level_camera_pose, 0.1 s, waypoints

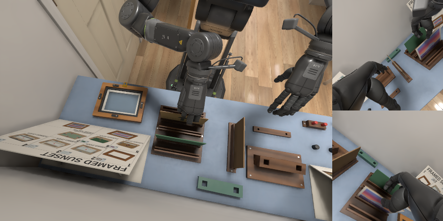R 94 511 185, 0 100 0, -18 0 -98, 24, tips 15 27 125, 24 66 125, 6 66 125, -10 40 66, -21 39 60. L 355 454 225, 0 100 0, 35 0 94, 96, tips 15 12 123, 21 -106 124, 4 -106 125, -13 -107 122, -28 -104 102. Base. Camera 1446, 1 94 35, 100 -1 0
R524628296500600500482500402024t500500500i500500500m500500500r500500500l500500500 L589613306500600500535500594096t500500500i500500500m500500500r500500500l500500500 B500500500

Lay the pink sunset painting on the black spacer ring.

R523629296500600500482500402024m500500501
